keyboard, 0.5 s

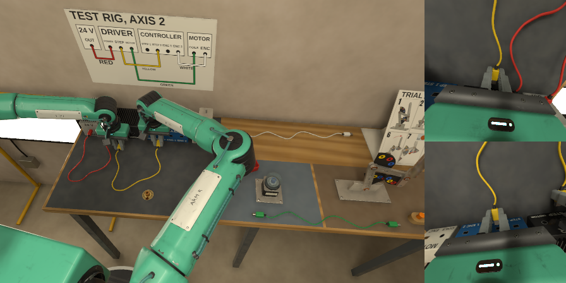R -179 817 630, 0 100 -1, -100 0 5, 15. L -338 850 629, -1 100 -1, -100 -1 6, 15. Base. Camera 863, 3 79 62, 100 -4 0

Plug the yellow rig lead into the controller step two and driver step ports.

R> x7 L> r30 w7 x15
